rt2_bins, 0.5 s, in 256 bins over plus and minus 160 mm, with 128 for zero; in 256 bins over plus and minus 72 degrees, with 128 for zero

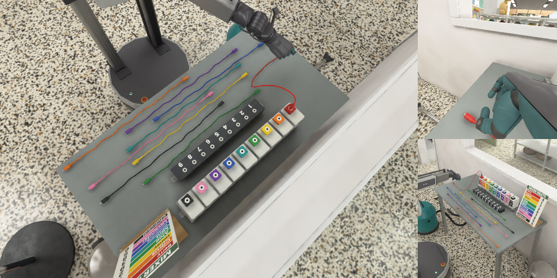R 695 449 84, -7 53 -85, 98 17 2, 7, tips 17 29 104, 18 66 105, 7 36 87, -9 32 78, -18 33 69. Base. Camera 1008 -258 948, -20 18 -96, 61 79 2

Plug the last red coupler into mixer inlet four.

0 128 128 88 126 129 132 235 128 128 128 128 128 128 128 128 128 128 128 128 128 128 128 128 128 128
